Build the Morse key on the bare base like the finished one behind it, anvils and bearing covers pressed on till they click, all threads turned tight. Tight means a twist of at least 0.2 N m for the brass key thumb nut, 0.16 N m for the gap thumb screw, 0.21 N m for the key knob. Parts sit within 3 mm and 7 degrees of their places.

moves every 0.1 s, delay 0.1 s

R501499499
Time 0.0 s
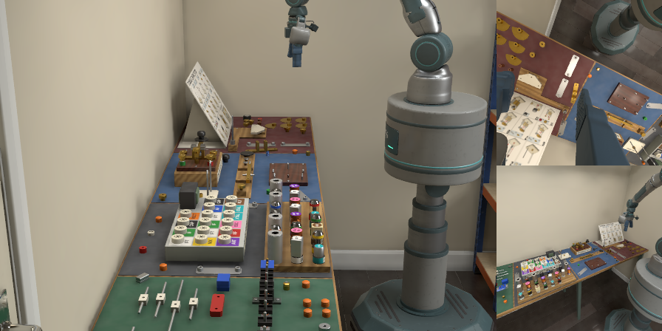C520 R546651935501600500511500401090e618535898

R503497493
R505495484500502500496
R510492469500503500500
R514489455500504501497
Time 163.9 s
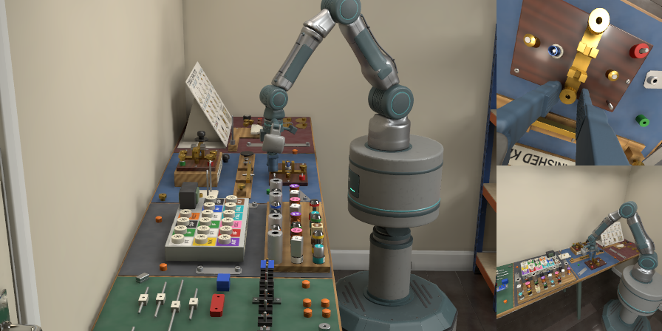C520 R522725849500600501505501400030e580588874

R488499509
R478499504
R483499496
R496499490
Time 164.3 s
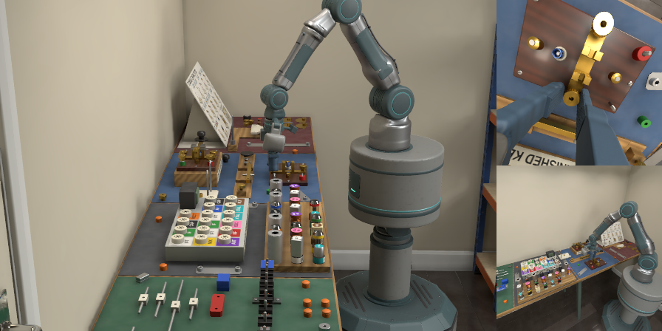C520 R519725850500600500505500400026e578589875

R514499491
R523499496
R519498505
R505498512
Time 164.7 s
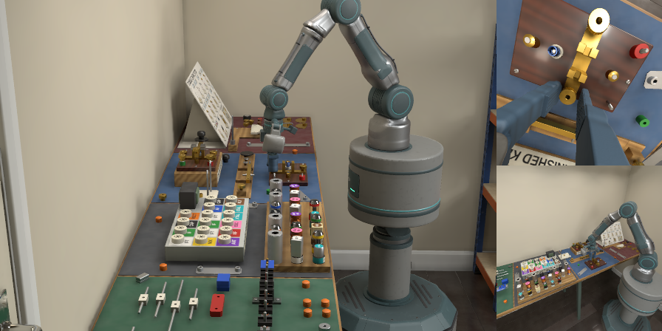C520 R522725849500600501505501400030e580588874

R488499509
R478499504
R483499496
R496499490
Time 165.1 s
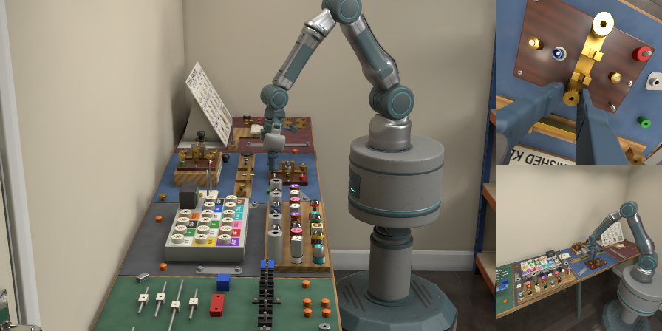C520 R518725850500600500505500400026e577589875

R514499491
R523499497
R519499505
R505499511
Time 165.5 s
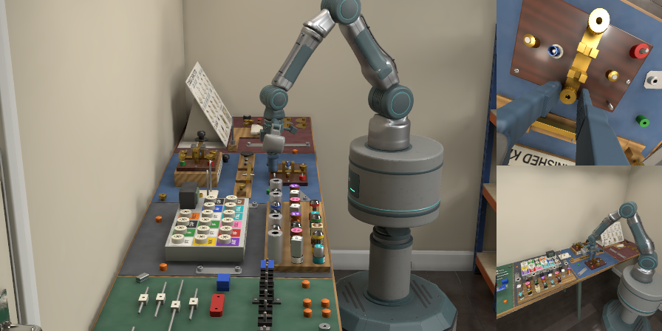C520 R522725849500600501505501400030e580588874

R488499509
R479499504
R483499496
R496499490
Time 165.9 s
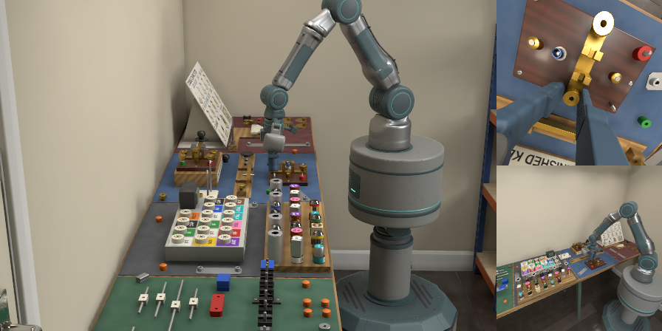C520 R520725850500600500505500400026e578589875

R513499491
R523499497
R519499505
R506499511
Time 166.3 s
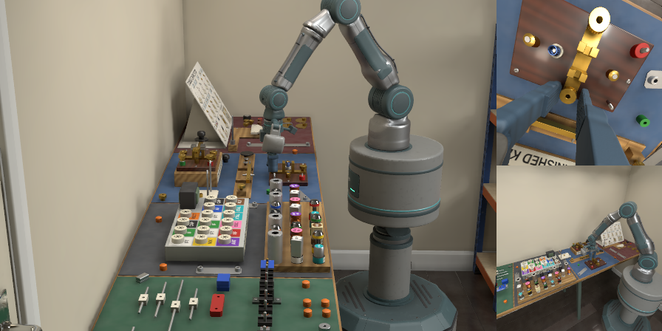C520 R523725849500600501505501400029e580588875

R489499509
R479499504
R483499496
R494499490
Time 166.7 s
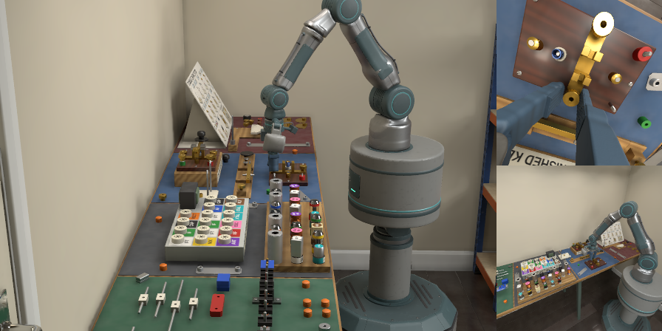C520 R520725850500600500505500400026e578589875

R502499490
hold
hold
R513499497
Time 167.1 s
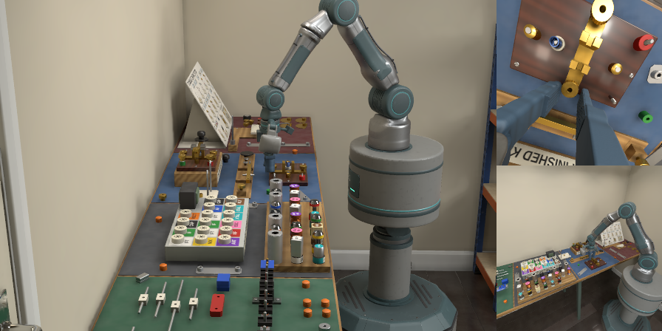C520 R518725849500600501505501400030e577590874

R523499499
R519499505499501500505
R505499511
R489499509
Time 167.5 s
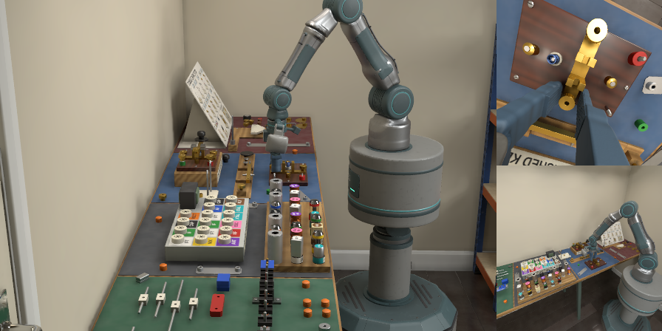C520 R524725850499600500505500400026e580587875

R479499504
R483499496
R496499490
R513499491
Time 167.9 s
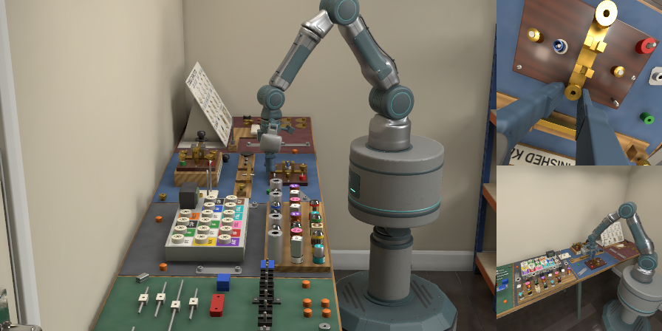C520 R518725850500600500505500400026e577590875

R523499496
R519499505
R506499511
R488499509
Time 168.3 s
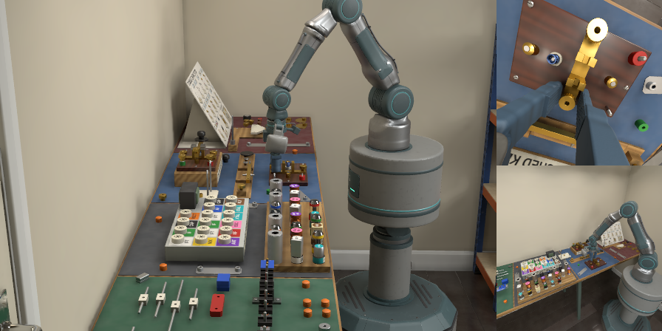C520 R524725850499600500505501400026e580588875

R478499504
R483499496
R496499490
R514498491
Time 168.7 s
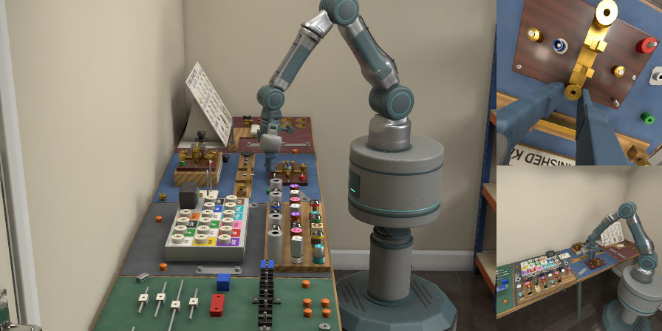C520 R518726850500600500505500400026e577590875

R523498496
R519499505
R505499511
R488499509
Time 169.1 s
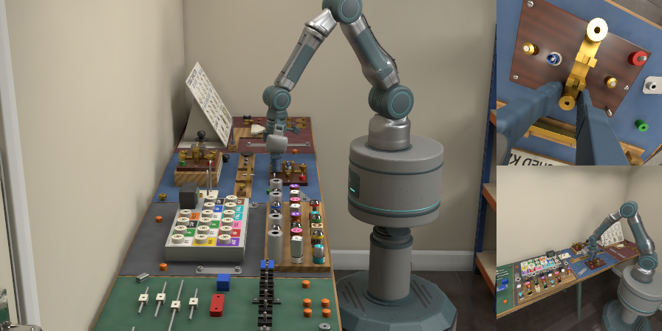C520 R524726850500600501505501400027e580588875

R478499504
R483499496
R495498490
R513499491
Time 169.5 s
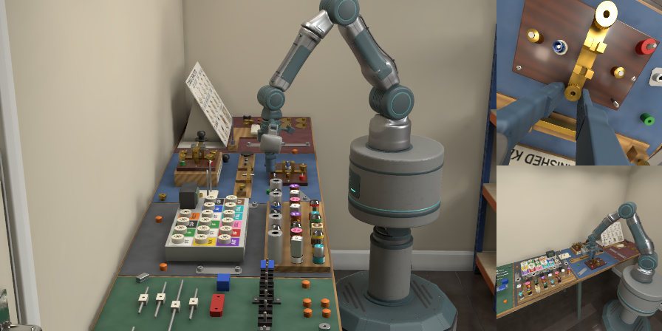C520 R518726850500600500505500400026e577590875

R523499496
R519498505
R508498511
R490499509
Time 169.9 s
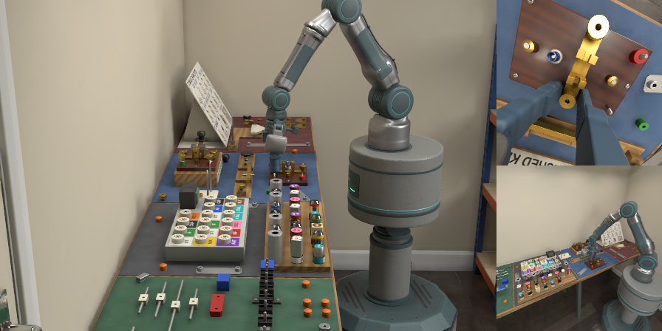C520 R523725850500600500505500400026e580587875

R479499504500500500500
R480499496
R492499489
R512499491
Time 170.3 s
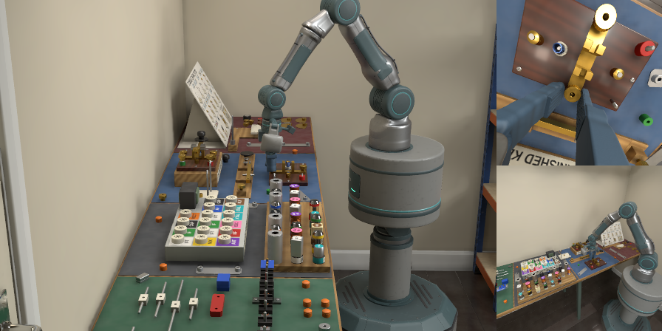C520 R518725850500600500505500400026e577590875

R523499496
R520499505
R507499511
R489498509
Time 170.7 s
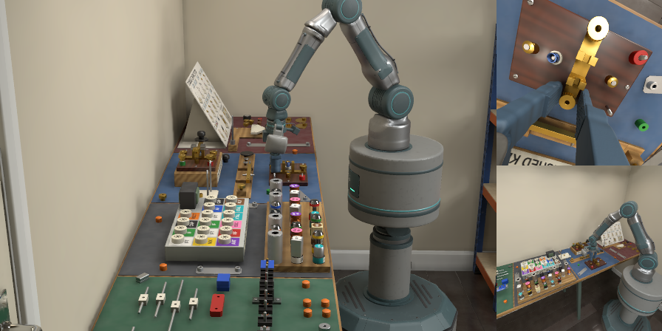C520 R524726850499600500505500400026e580588875

R478499504
R481499496
R492499489
R512499491
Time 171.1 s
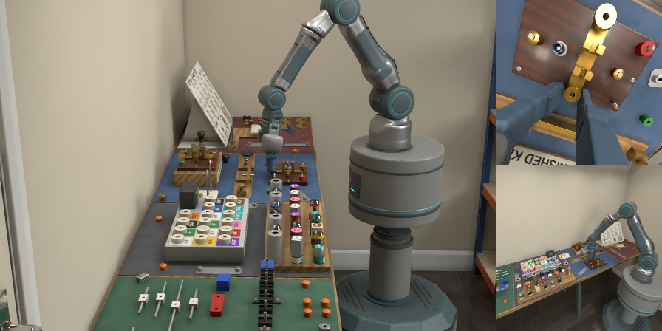C520 R518726849500600500505500400027e577590874

R522498495
R511498501
R493499504500500500470
R488499503
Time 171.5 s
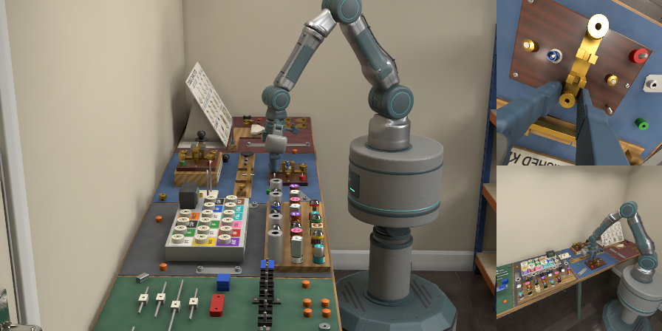C520 R522726850500600501505501400027e578589875

R494499501
R498498500499500501500
hold
R498498499500503501500
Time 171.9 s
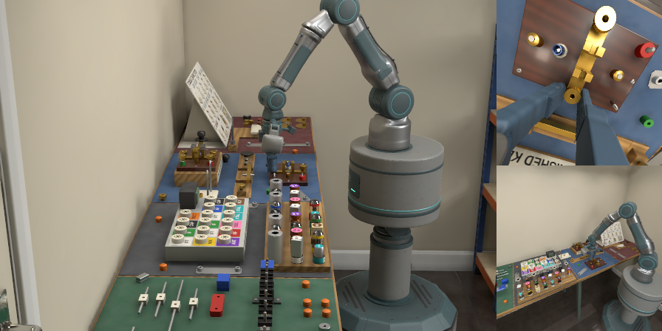C520 R520726850500600500505500400024e578589875

R497498500500507501500
R497498500500515501500
R497498501500522501500
R497498502500526501500
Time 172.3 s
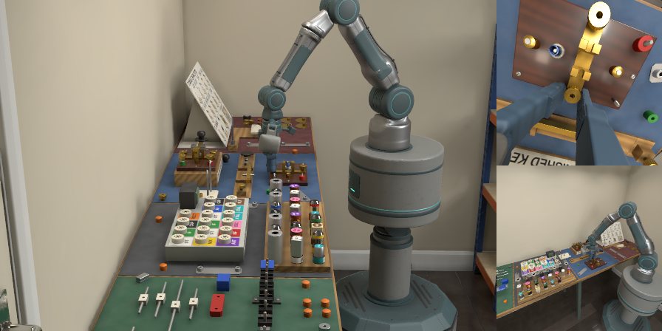C520 R519726850500600501494501400024e577589875

R498498502499527501500
R499498502499524500500
R500498502500521500500
R500498502500519500500
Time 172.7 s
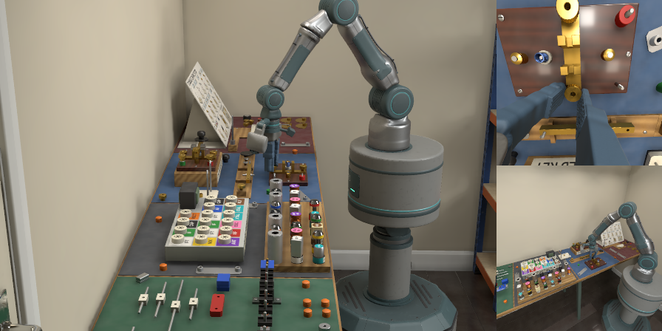C520 R518726851500600500457500410024e577590875

R500498501500516500500
R501498501500510500500
hold
hold
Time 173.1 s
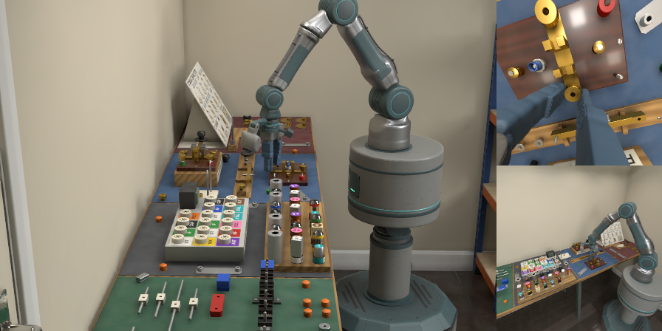C520 R517726852500600501442501419024e577590876

R500499501500509500500
R500499502500515500500
R500499501500512500500
hold
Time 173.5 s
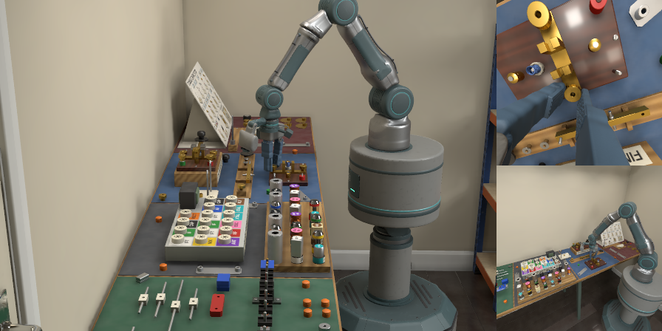C520 R517726852500600501433501425024e577590876

hold
R501498501500508501500
R500498502500514501500
R500499501500511500500
